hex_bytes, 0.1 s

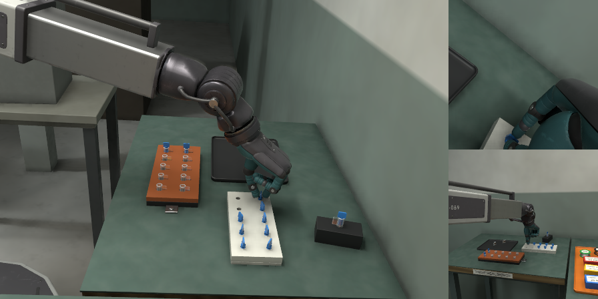R 104 459 702, -9 100 1, 100 9 -3, 0, tips 21 37 122, 21 56 121, 6 29 74, -7 27 66, -18 29 66. Base. Camera 495, 3 46 89, 100 -7 0

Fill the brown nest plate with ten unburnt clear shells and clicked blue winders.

800800800800800800FF88008008008007F27FB800800800800800800800800800800800800
